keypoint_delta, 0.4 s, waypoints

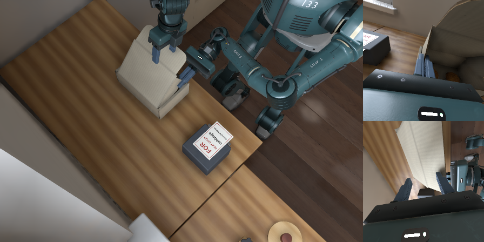R -51 1006 608, -15 98 -15, 70 21 68, 62. L -4 1128 567, -67 21 -71, -73 -1 69, 2. Base. Camera 1239, 0 93 36, 100 0 0

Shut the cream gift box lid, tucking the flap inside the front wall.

R507542507497499497503501503 L499499500504500497498500503 B500500500
